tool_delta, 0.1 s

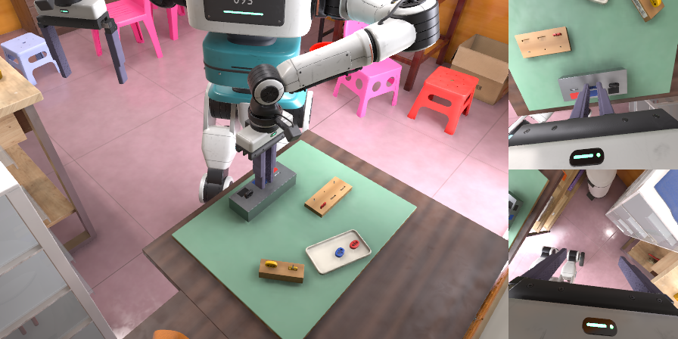R -366 458 772, 0 100 0, -98 0 19, 128. L 20 657 628, 0 100 0, -70 0 -72, 18. Base. Camera 728, 0 70 71, 100 0 0

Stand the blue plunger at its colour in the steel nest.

L500500503500500500492
